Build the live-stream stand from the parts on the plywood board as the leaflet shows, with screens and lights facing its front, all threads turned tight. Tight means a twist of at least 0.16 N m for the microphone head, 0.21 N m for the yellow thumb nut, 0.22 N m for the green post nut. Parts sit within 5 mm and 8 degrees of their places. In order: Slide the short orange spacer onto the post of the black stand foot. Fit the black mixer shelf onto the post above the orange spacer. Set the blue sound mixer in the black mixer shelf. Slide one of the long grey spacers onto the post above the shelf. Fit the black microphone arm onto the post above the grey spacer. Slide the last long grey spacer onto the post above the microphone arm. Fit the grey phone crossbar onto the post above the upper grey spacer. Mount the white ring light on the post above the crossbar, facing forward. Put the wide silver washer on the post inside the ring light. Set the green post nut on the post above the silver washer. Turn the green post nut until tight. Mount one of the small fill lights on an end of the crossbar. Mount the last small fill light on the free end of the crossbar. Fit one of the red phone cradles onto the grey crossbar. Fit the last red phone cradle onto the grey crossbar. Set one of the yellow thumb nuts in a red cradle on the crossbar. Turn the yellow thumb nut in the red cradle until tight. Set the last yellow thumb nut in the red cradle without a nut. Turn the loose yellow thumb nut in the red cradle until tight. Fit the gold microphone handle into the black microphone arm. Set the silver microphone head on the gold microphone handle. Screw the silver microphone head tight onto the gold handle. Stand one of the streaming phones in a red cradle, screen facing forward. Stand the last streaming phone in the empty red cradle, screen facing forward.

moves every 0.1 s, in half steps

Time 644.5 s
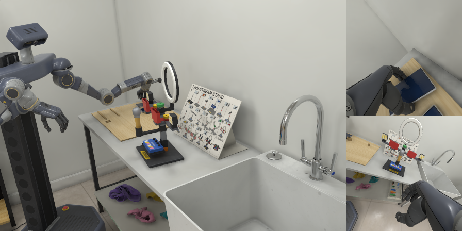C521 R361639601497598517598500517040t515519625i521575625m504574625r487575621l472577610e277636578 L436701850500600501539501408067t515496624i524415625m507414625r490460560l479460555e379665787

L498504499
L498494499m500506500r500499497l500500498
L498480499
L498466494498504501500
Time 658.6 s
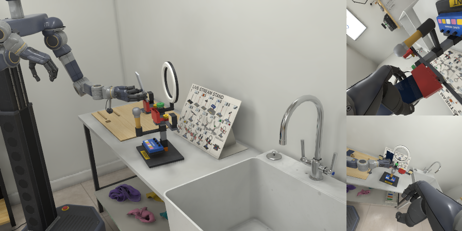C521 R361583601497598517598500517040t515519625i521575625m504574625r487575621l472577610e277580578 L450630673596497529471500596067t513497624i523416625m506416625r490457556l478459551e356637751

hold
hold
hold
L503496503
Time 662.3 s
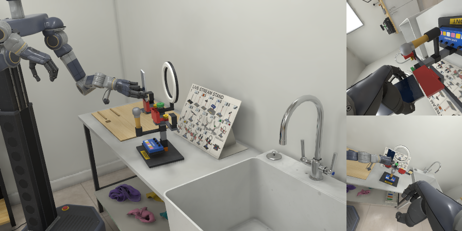C521 R362583600497598517598500517040t515519625i521575625m504574625r487575621l472577610e277580578 L452629674594522527473497596067t514496625i524415625m507415625r490457556l478459551e361635750

L499498502499500498500
L501498502498500499500
hold
hold
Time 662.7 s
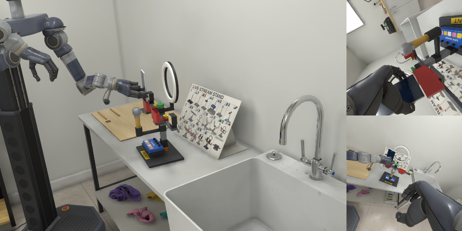C521 R362583600497598517598500517040t515519625i521575625m504574625r487575621l472577610e277580578 L452629673594521527473498596067t514496625i524415625m507415625r490457556l478459551e361635750

L499502504
L497504505
L497504503t500488500
L499504502
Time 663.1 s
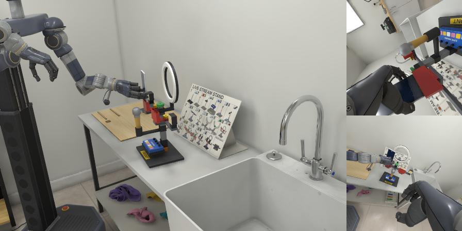C521 R362583600497598517598500517040t515519625i521575625m504574625r487575621l472577610e277580578 L452630674594521527473498596067t514496625i524415626m507415625r490457556l478459551e360636750

L499504502
L499502502
L499500502
hold
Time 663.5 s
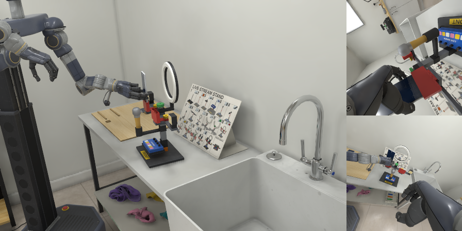C521 R362583600497598517598500517040t515519625i521575625m504574625r487575621l472577610e277580578 L452631674594521527473498596067t515497625i524415626m507415625r490457556l478459551e360636750

hold
L497504503
L497508503t501488500
L497510503
L499510502
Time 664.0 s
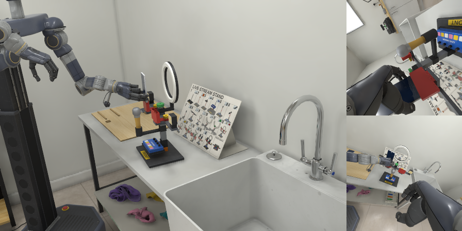C521 R362583600497598517598500517040t515519625i521575625m504574625r487575621l472577610e277580578 L452632674594521527473498596067t515497625i524415626m507415625r490457556l478459551e359636750

L499510502
L497508503
L497504503
L499502502
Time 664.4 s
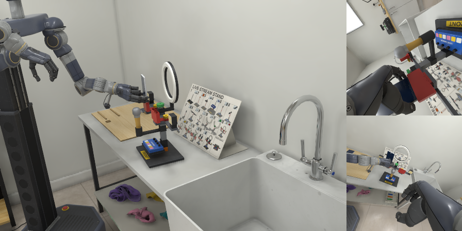C521 R362583600497598517598500517040t515519625i521575625m504574625r487575621l472577610e277580578 L452635674594521527473498596067t516497625i524415626m507415625r490457556l478459551e358636750

hold
hold
hold
Lt499491500i499505500m500504500
Lt499493500i499504500m500503500r500501501l500500501
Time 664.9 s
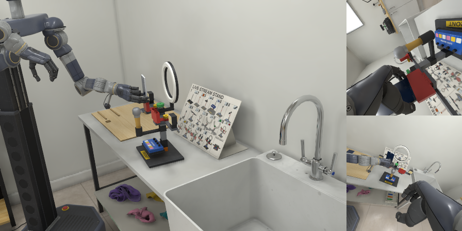C521 R362583600497598517598500517040t515519625i521575625m504574625r487575621l472577610e277580578 L452635673594521527473498596067t516497625i524415626m507415625r490457556l478459551e358636750

Lt499494500m500502500r500501502l501500502
Lt499495500i499503500r500501503l501501503
Lr500501503l501501503
Lt499495500m500501500r500501503l500501503
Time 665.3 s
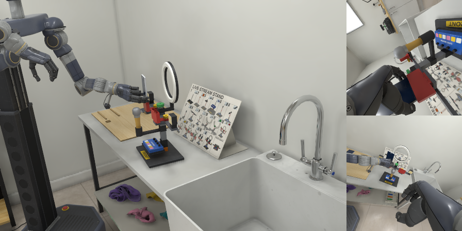C521 R362583600497598517598500517040t515519625i521575625m504574625r487575621l472577610e277580578 L452635673594521527473498596068t516497624i523415626m507415625r490458559l479460554e358636750

Lt499496500i500502500r500501503
Lr500501503l500501502
hold
Ll501500502
Lr500500501
hold
Lr500500501
Lt499497500
Lt500498500i500501500m500501500
Lt500499500i500501500m500501500
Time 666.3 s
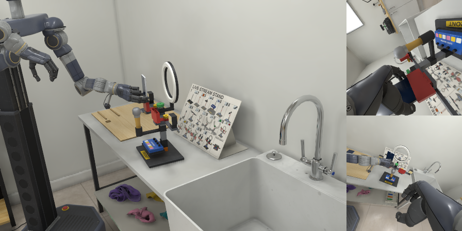C521 R362583600497598517598500517040t515519625i521575625m504574625r487575621l472577610e277580578 L452635673594521527473498596069t516498624i524414625m507414625r490459564l479460558e358636750

Lt500501500i500498500m500498500
hold
Li500499500m500499500
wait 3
Lt500503500i500497500m500497500
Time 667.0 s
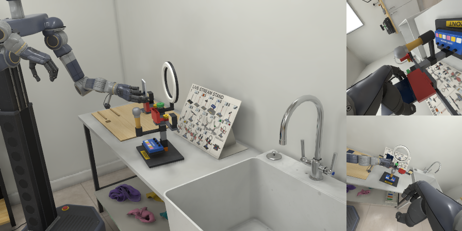C521 R362583600497598517598500517040t515519625i521575625m504574625r487575621l472577610e277580578 L452635673594521527473498596071t516499624i524413625m507413625r490459564l479460558e358636750

Lt500504500i500493500m500493500r500500501l500500501
Lt499503500
Lt499499500r500500502
L497500503m499498500l500501501
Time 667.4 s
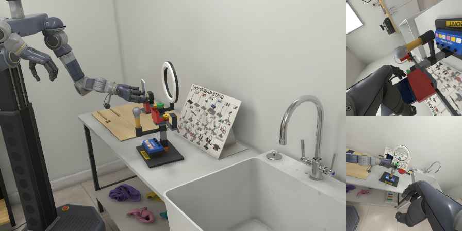C521 R361583600497598517598500517040t515519625i521575625m504574625r487575621l472577610e277580578 L452635673594521527473498596081t515502624i524406626m507406625r490459565l479460558e358636750

L490498501r500501501e503498503
L481494499
L476492496
L469494494
